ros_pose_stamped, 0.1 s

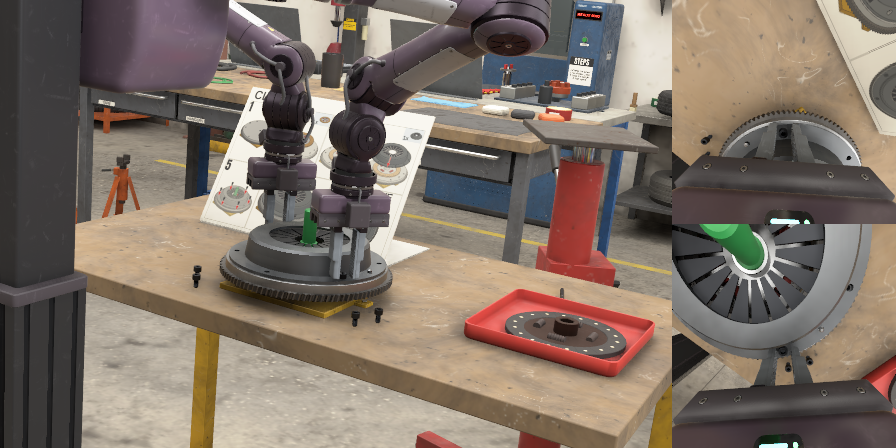R 350 -205 871, 0 0 -100, 77 -64 0, 20. L 468 6 870, 0 0 -100, 77 -63 0, 20. Base. Camera -868 -918 1296, 83 50 -24, 53 -84 9
right_pose: {position: {x: 0.3499, y: -0.2053, z: 0.8708}, orientation: {x: 0.904, y: 0.427, z: 0.002, w: 0.000}}
right_gripper: {position: 0.0198}
left_pose: {position: {x: 0.4684, y: 0.0057, z: 0.8703}, orientation: {x: -0.904, y: -0.428, z: 0.000, w: 0.002}}
left_gripper: {position: 0.0204}
base: {forward: 0.0000, left: 0.0000, turn_left: 0.000}

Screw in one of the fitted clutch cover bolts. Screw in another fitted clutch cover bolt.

right_pose: {position: {x: 0.3524, y: -0.2062, z: 0.8709}, orientation: {x: 0.776, y: 0.631, z: 0.002, w: -0.001}}
right_gripper: {position: 0.0193}
left_pose: {position: {x: 0.4657, y: 0.0074, z: 0.8708}, orientation: {x: -0.777, y: -0.629, z: 0.000, w: 0.003}}
